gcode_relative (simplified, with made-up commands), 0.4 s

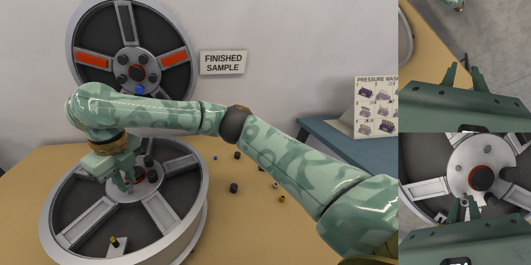R 497 -20 203, 0 0 -100, 50 -86 0, 18. L 385 423 269, -1 0 -100, -28 96 0, 35. Base. Head -32 34. Camera 187 -46 528, 71 -44 -56, -52 -85 0

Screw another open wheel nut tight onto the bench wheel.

T1 G91 G1 X0.8 Y0.3 Z-3.3 A-0.4 B0.3 C0.0 S0.0
